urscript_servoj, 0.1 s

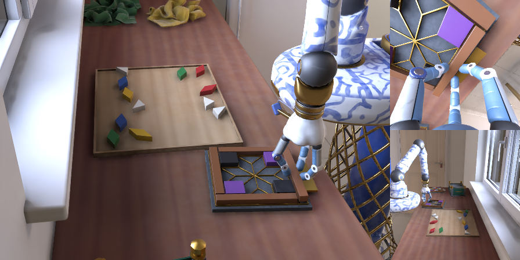R joints -48 37 10 129 -25 15 -94, 250 287 37, 1 0 -100, -99 11 -1, 22, tips 0 -22 146, 15 9 145, -16 9 145. Torso joints 566. Base. Camera 640 1050 667, -17 -82 -54, -98 18 3
servoj([-0.8380, 0.6504, 0.1687, 2.2583, -0.4280, 0.2590, -1.6428])
rq_move(215)
set_thumb([0.000, -0.022, 0.146])
set_index([0.015, 0.009, 0.145])
set_middle([-0.016, 0.009, 0.145])
set_torso([0.566])
set_base([0.000, 0.000, 0.0000])

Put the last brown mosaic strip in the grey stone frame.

servoj([-0.8481, 0.6658, 0.1572, 2.2557, -0.4349, 0.2433, -1.6351])
rq_move(242)
set_thumb([0.000, -0.016, 0.144])
set_index([0.012, 0.004, 0.143])
set_middle([-0.014, 0.006, 0.144])
